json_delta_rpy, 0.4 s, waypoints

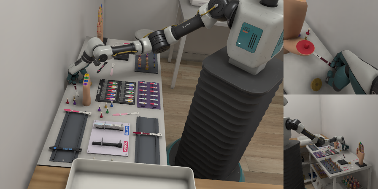R 511 -601 -2, -3 1 -100, 90 -44 -3, 4, tips 18 33 106, 18 61 108, 7 44 74, -10 40 66, -21 39 60. Base. Camera 1146 337 854, -61 -49 -63, -69 72 11

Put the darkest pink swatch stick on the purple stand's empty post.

{"arm": {"position": {"x": -34.8, "y": -23.5, "z": -1.4}, "rotation": {"roll": 0.1, "pitch": 0.1, "yaw": 0.0}, "thumb": {"thumb_x": 0.0, "thumb_y": 0.2, "thumb_z": -0.1}, "index": {"index_x": -0.2, "index_y": 0.4, "index_z": 0.5}, "middle": {"middle_x": 0.0, "middle_y": 0.1, "middle_z": 0.2}, "ring": {"ring_x": -0.1, "ring_y": 0.1, "ring_z": -0.9}, "little": {"little_x": 0.3, "little_y": -0.1, "little_z": 0.1}}, "base": {"forward": -0.1, "left": -0.1, "turn_left": 0.0}}
